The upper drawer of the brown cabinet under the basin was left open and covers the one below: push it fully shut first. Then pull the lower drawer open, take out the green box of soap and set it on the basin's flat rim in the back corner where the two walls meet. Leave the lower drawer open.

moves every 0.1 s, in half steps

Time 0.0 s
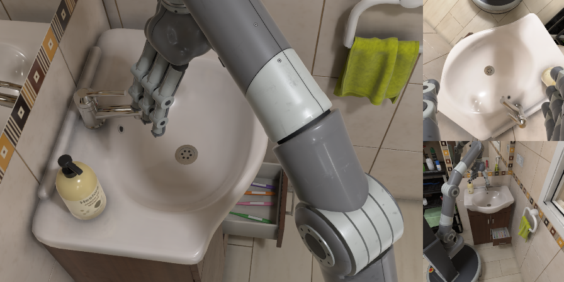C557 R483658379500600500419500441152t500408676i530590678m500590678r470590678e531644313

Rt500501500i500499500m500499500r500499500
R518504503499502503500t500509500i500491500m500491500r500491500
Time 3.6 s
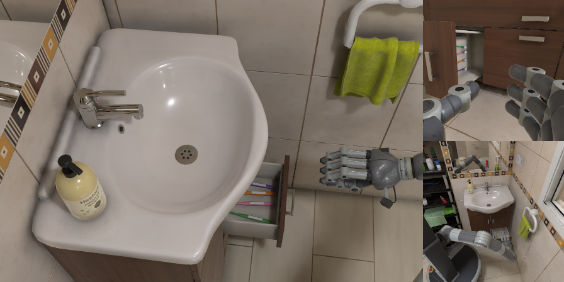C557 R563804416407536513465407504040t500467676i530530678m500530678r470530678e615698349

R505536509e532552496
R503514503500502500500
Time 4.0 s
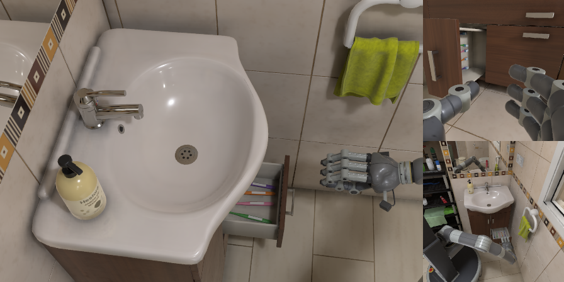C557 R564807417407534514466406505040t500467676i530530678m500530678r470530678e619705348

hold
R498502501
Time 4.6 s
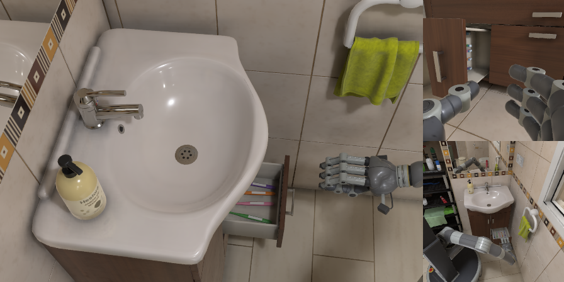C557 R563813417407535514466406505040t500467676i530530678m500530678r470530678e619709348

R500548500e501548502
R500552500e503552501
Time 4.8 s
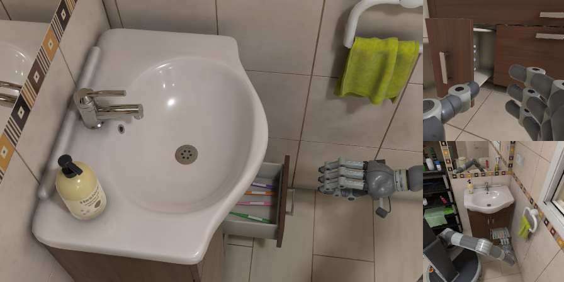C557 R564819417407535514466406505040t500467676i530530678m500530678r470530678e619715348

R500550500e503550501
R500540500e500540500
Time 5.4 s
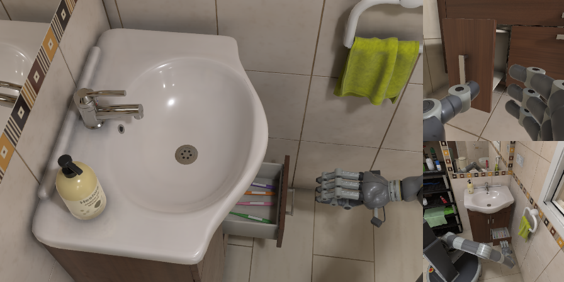C557 R564833417407534514466406505040t500467676i530530678m500530678r470530678e619730348

R500544500e500544500
R500542500e500542500
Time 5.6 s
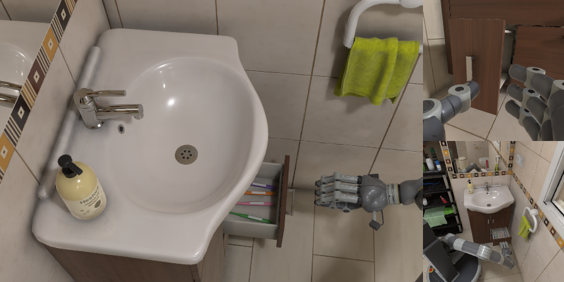C557 R564839417407535514466406505040t500467676i530530678m500530678r470530678e619735348

R500538500e500540500
R500540500e500540500
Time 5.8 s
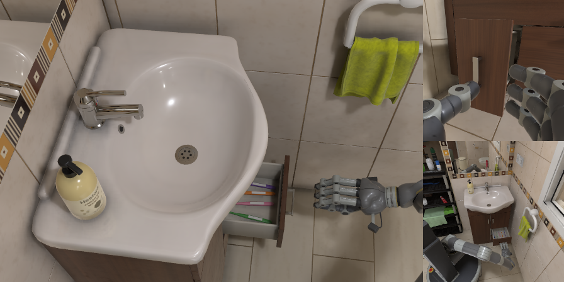C557 R564843417407534514466406505040t500467676i530530678m500530678r470530678e619739348

R500540500e500540500
R500540500e500540500
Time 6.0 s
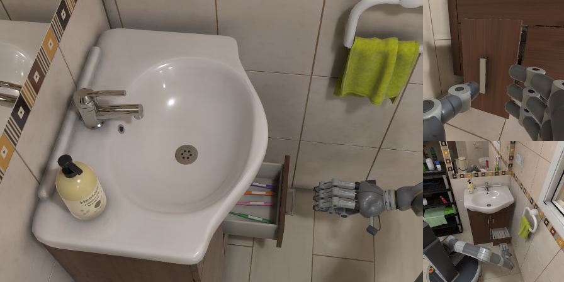C557 R564848417407535514466406505040t500467676i530530678m500530678r470530678e619744348

R500538500e500540500
R500538500e500540500
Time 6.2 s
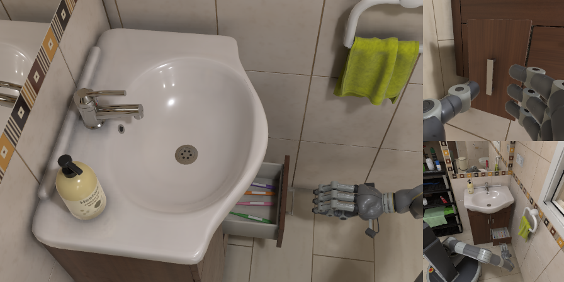C557 R564852417407534514466406505040t500467676i530530678m500530678r470530678e619748348

R500534500e500536500
R500526500e497528499
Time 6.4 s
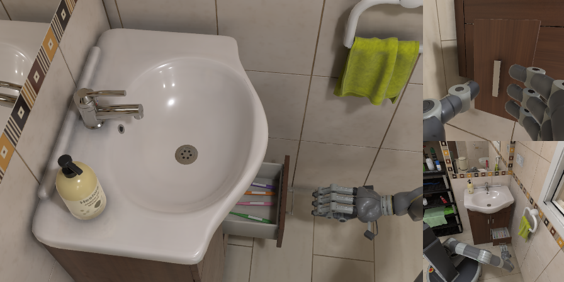C557 R564856417407534514466406505040t500467676i530530678m500530678r470530678e619752348

R500516500e497518499
hold
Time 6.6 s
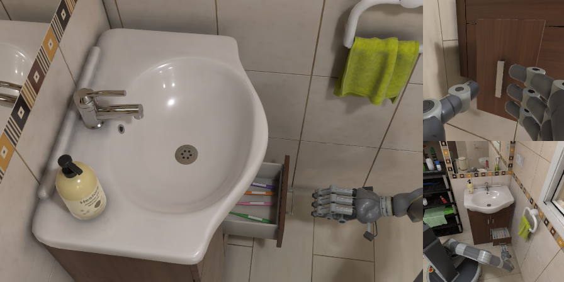C557 R564857417407535514466406505040t500467676i530530678m500530678r470530678e619754348

hold
hold
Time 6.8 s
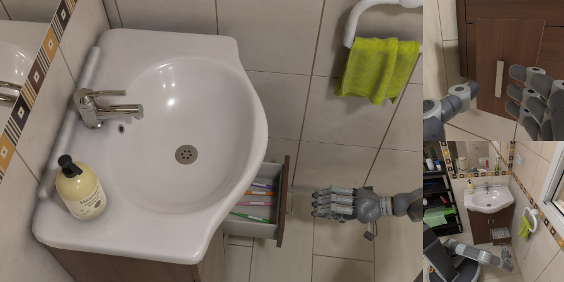C557 R564857417407535514466406505040t500467676i530530678m500530678r470530678e619754348

hold
hold
R483508512e503514503
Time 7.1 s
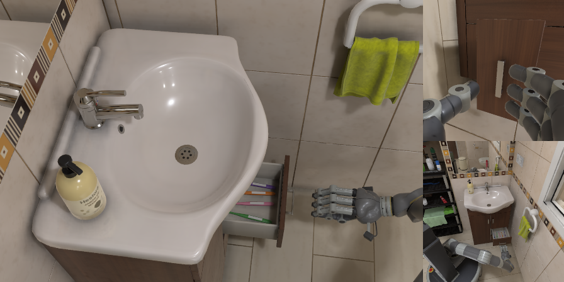C557 R564857417407535514466406505040t500467676i530530678m500530678r470530678e619754348

R463514527e506530506
R448518532e505536509
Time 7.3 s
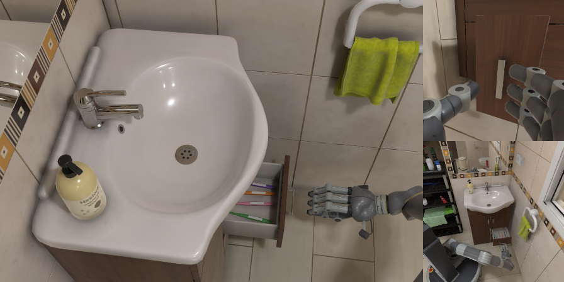C557 R559859420407534514466406505040t500467676i530530678m500530678r470530678e620758348

R436516530500500500500e504534507
R437508521e504526505
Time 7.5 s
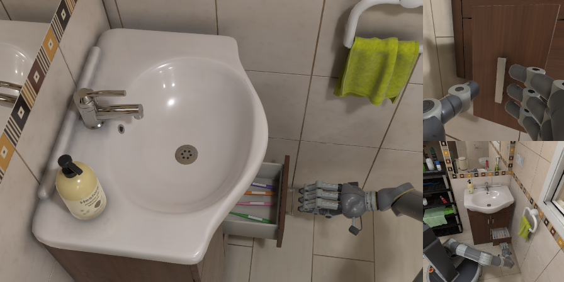C557 R552861423407534514466406505040t500467676i530530678m500530678r470530678e620762350

R445502512e497510505
R443500506
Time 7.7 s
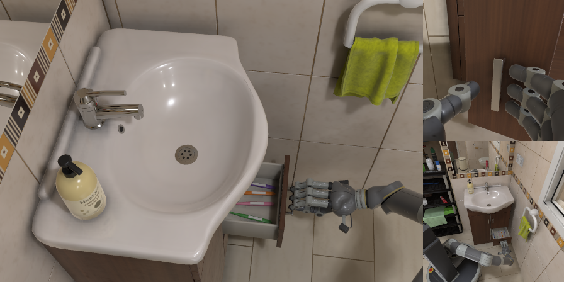C557 R546861425407534514466406505040t500467676i530530678m500530678r470530678e620764350

R435500507
R419500510
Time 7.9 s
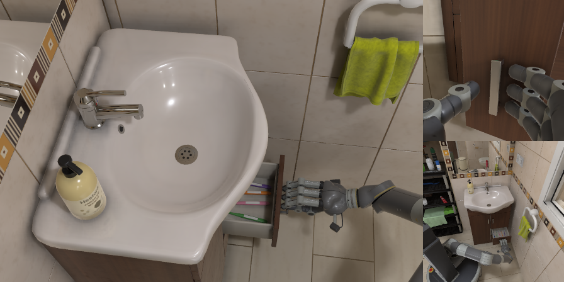C557 R539861426407534514466406505040t500467676i530530678m500530678r470530678e618764352

R405500513
R399500513
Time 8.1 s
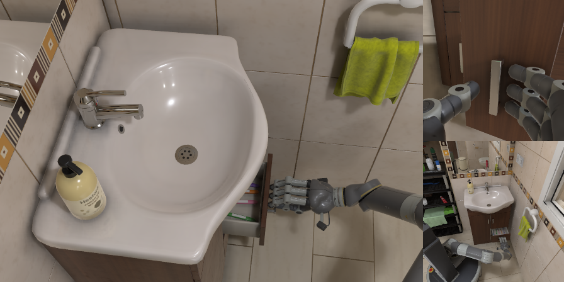C557 R529861427407534514466406505040t500467676i530530678m500530678r470530678e615764355

R399500513m500501501r500501501
R405500511i500501501
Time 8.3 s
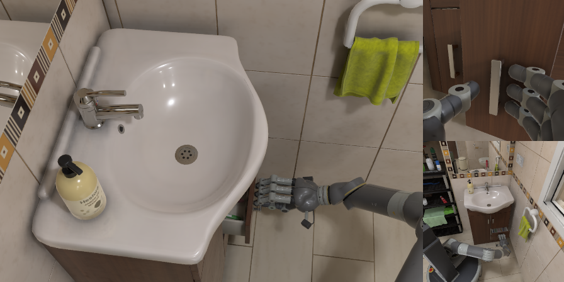C557 R518861429407534514466406505040t500467676i530530678m500530678r470530678e611765358

R417500509
R437500508
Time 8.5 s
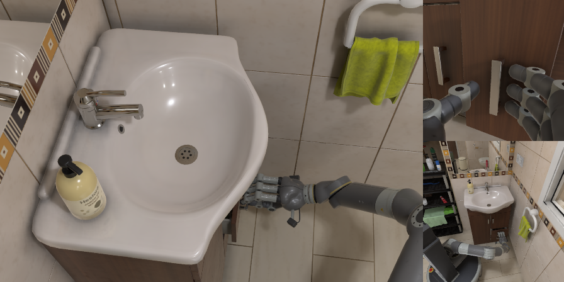C557 R509861430407534514466406505040t500467676i530530678m500530678r470530678e607766361

R453498505m500501500r500501500
R466498505m500501500
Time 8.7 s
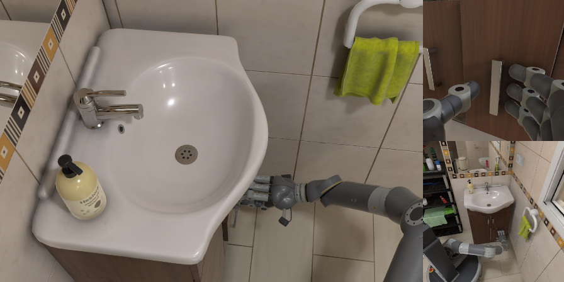C557 R504861431407534514466406505040t500467676i530530678m500530678r470530678e605767363

R472500503i500501500r500502500
R484500501
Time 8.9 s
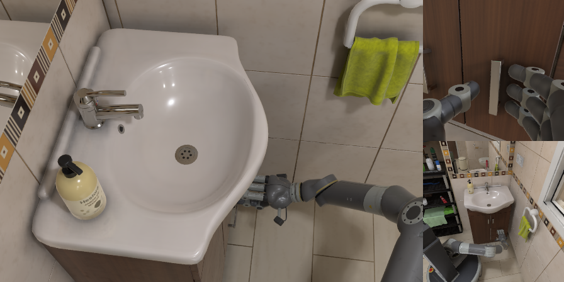C557 R501861432407534514466406505039t500467676i530529678m500530678r470530678e603767364

hold
Rm500503501
Ri500503500r500503501
